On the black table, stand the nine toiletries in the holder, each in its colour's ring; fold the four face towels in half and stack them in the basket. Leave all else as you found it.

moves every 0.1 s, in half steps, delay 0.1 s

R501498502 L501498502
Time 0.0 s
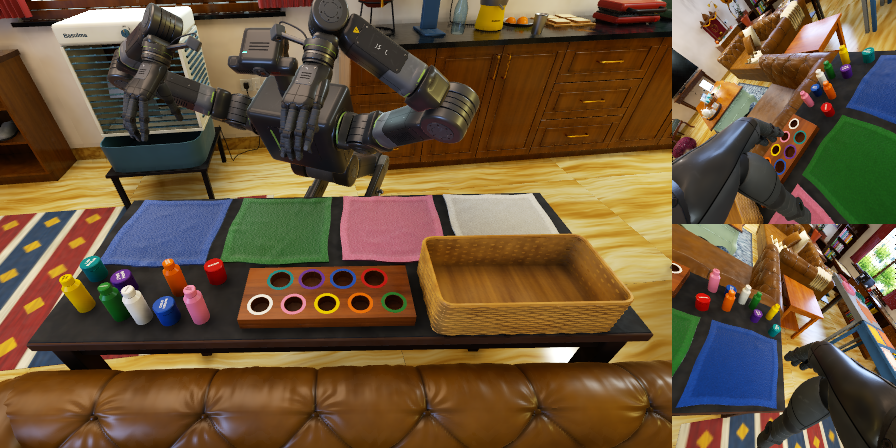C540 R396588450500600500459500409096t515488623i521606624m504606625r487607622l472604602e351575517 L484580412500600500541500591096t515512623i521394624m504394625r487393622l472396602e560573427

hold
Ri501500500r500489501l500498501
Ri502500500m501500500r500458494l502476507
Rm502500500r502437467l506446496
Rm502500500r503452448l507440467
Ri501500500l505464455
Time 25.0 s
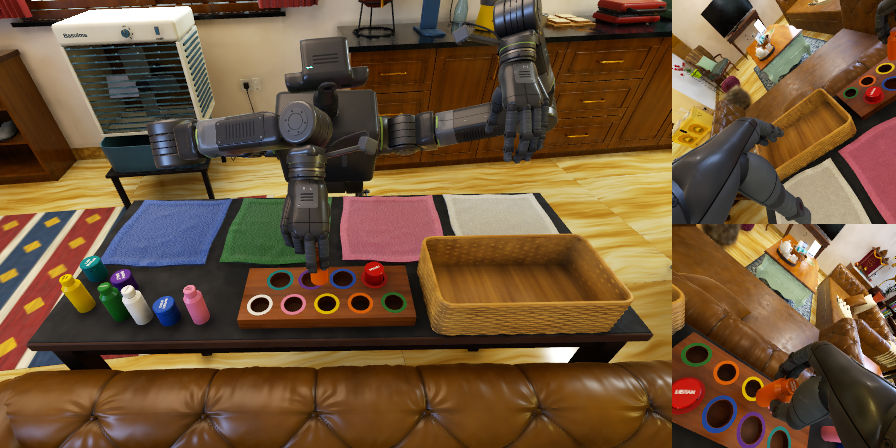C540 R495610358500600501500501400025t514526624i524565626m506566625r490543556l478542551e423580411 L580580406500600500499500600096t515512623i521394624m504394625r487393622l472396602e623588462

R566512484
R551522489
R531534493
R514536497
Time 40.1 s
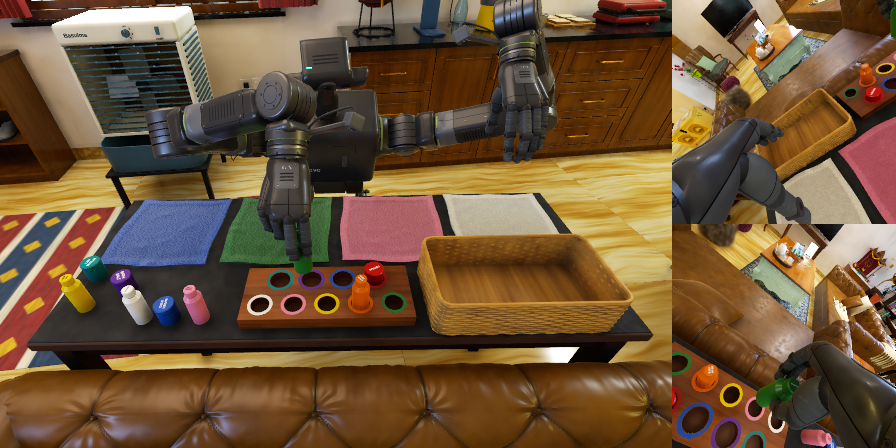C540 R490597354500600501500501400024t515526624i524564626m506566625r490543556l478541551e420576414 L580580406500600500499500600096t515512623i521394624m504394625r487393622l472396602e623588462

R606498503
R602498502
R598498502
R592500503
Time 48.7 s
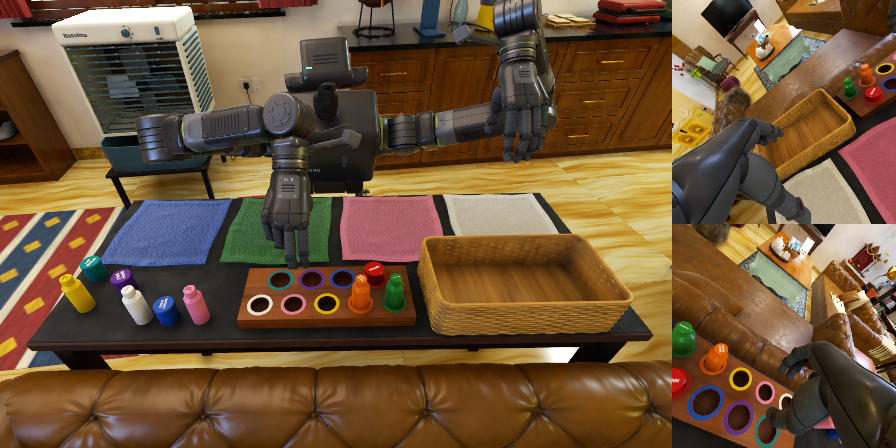C540 R483607362500600500496500400048t515515624i523578625m506578626r490540566l478539559e412579415 L580580406500600500499500600096t515512623i521394624m504394625r487393622l472396602e623588462

R385498521500516500500
R387498521500518500500t500499500i500501500m500501500
R385498521502520500500
R385498521502520500500t500499500i500501500m500501500
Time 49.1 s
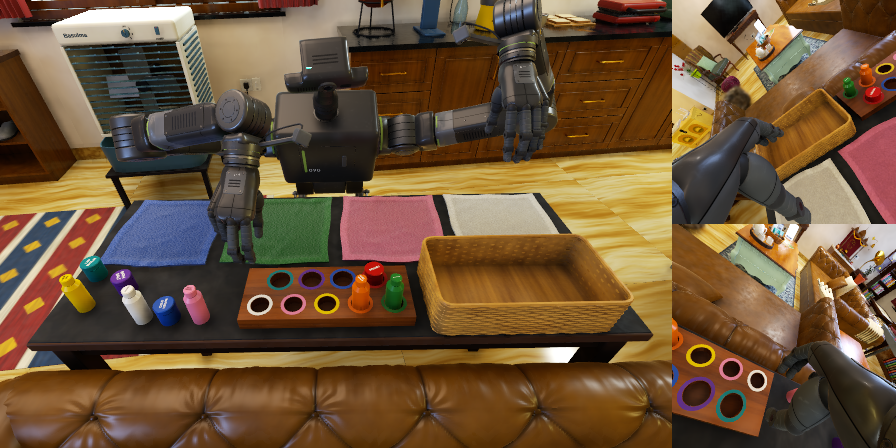C540 R460607365500600499485500401050t515514624i524579625m506579626r490540566l478539559e395582423 L580580406500600500499500600096t515512623i521394624m504394625r487393622l472396602e623588462

R385498521502518500500t500499500
R385498521500518502500t500499500i500501500m500501500e439518552
R387496521500518502500t500499500i500501500e442518555
R390496519500518500500e448520553
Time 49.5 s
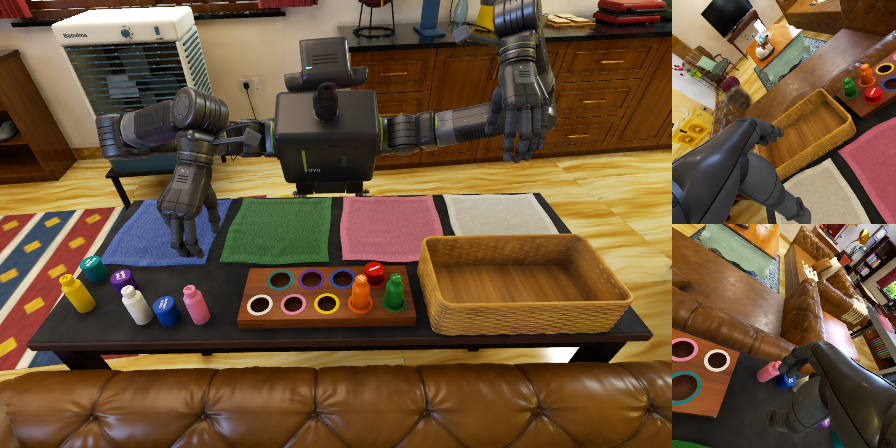C540 R438607369500600500472500404052t515513624i524580625m506580626r490540566l478539559e381586433 L580580406500600500499500600096t515512623i521394624m504394625r487393622l472396602e623588462

R388498519500516500500e450524555
R386500519500514500500
R387498521500510502500
R387498521500508500500
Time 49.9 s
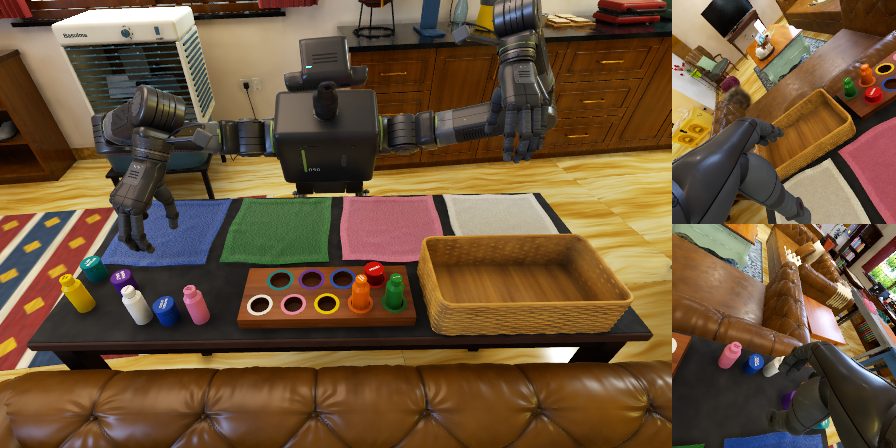C540 R415607373500600500462500408053t515513625i524581625m506581626r490540566l478539559e370591444 L580579406500600500499500600096t515512623i521394624m504394625r487393622l472396602e624588462

R385498521
R387498521500502500500
R392498519
R400498518
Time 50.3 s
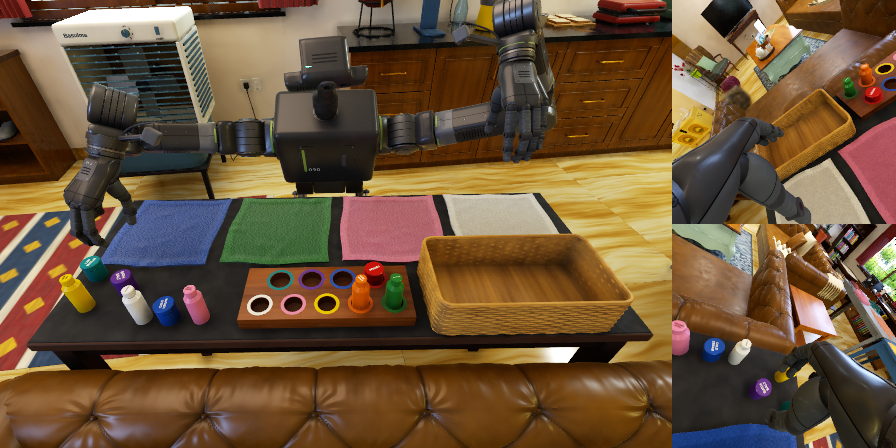C540 R393607377501600500459500409053t515513625i524581625m506581626r490540566l478539559e363597456 L580580406500600500499500600096t515512623i521394624m504394625r487393622l472396602e624588462

R406506517
R416514516
R440534512
R467552509
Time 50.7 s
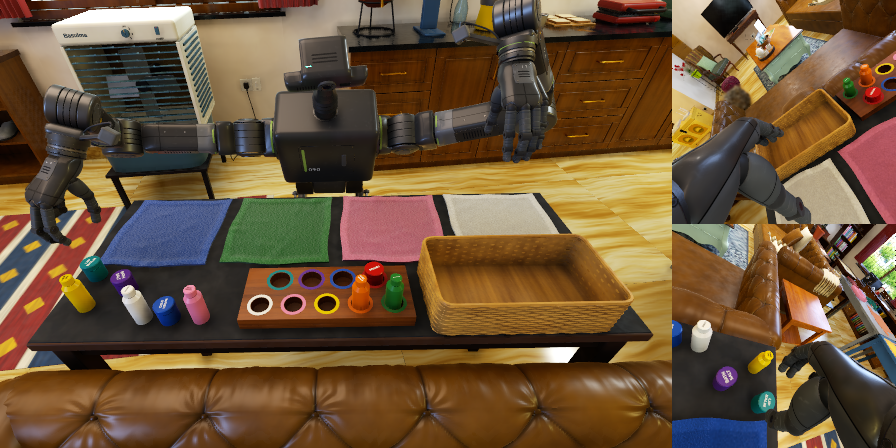C540 R374609380501600500459500409053t515513625i524581625m506581626r490540566l478539559e359602464 L580579406500600500499500600096t515512623i521394624m504394625r487393622l472396602e624588462

R487564505
R498562502
R502556502
R502550502
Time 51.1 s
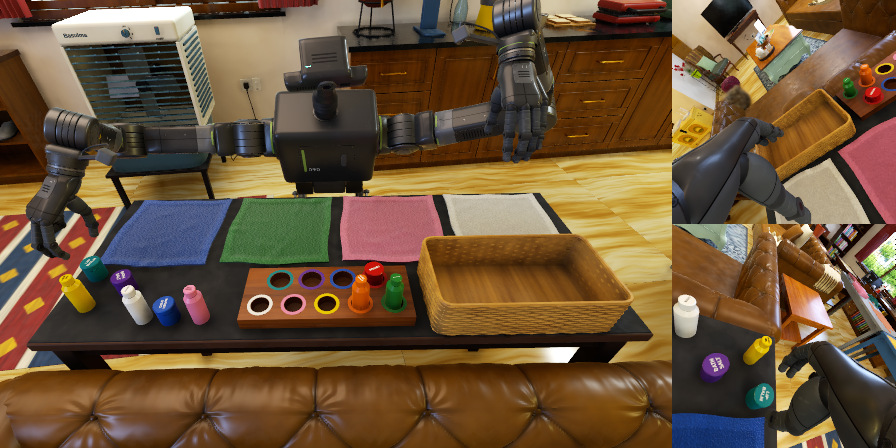C540 R369620380500600500459500409053t515513625i524581625m506581626r490540566l478539559e357607470 L580580406500600500499500600096t515512623i521394624m504394625r487393622l472396602e624588462

R500540502
R500534500
R500528502
R502522502
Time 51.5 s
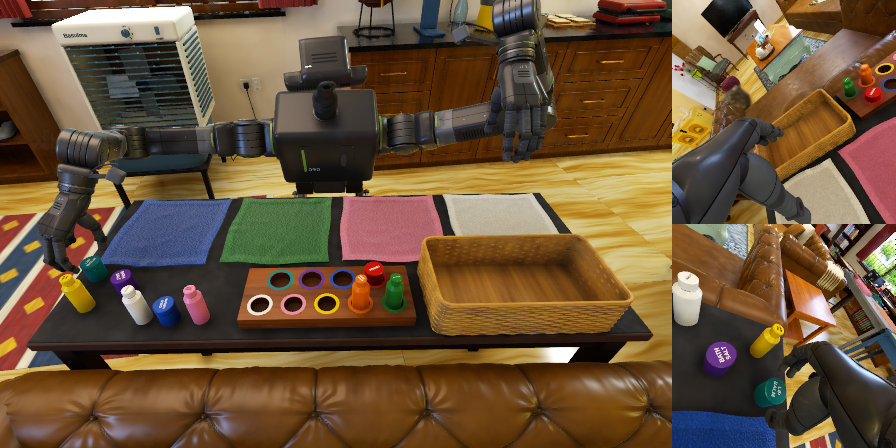C540 R369629380500600500459500409053t515513625i524581625m506581626r490540566l478539559e357609474 L580579406500600500499500600096t515512623i521394624m504394625r487393622l472396602e623588462

R502512502
hold
hold
hold
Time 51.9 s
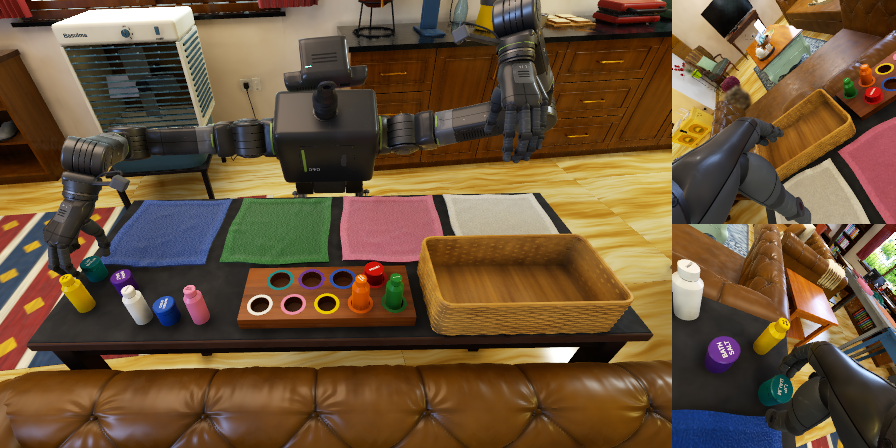C540 R369633380500600500458500409053t515513625i524581625m506581626r490540566l478539559e357610475 L580579406500600500499500600096t515512623i521394624m504394625r487393622l472396602e623588462

hold
hold
R502496500
R504496500
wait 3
R500498502t500505500i500496500m500495500
Ri500495500m500494500
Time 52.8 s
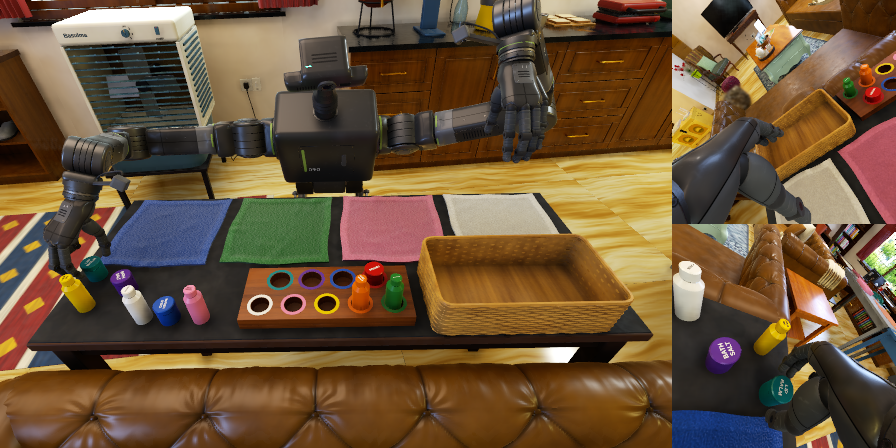C540 R369633380500600500458500409053t515513625i524581625m506581626r490540566l478539559e357610474 L580579406500600500499500600096t515512623i521394624m504394625r487393622l472396602e623588462

Rt500505500i500495500m500494500
Rt500504500i500495500m500494500
Rt500504500i500495500m500494500
Rt500504500i500495500m500494500
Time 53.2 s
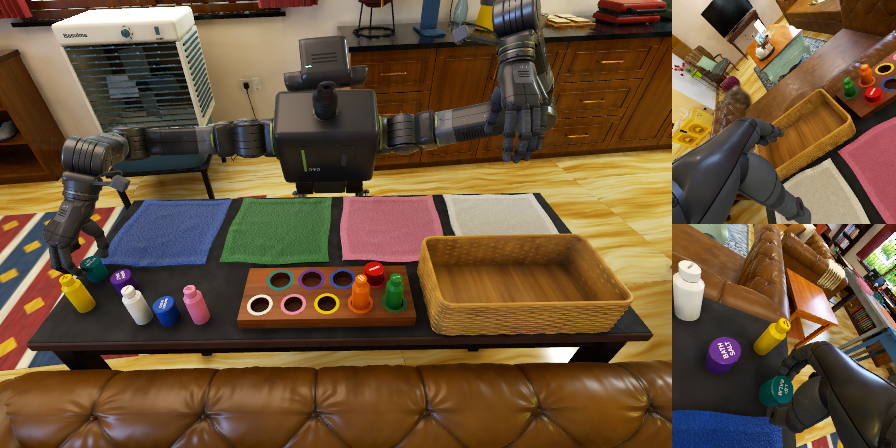C540 R369633380500600500458500409041t515518625i524575625m506573626r490540566l478539559e357610474 L580579406500600500499500600096t515512623i521394624m504394625r487393622l472396602e624588462

Rt500504500i500495500m500494500
Rt500500499i500495500m500499499
Rt500501500i500499500m500497499
Rt500508499i500499500m500495499r500500499
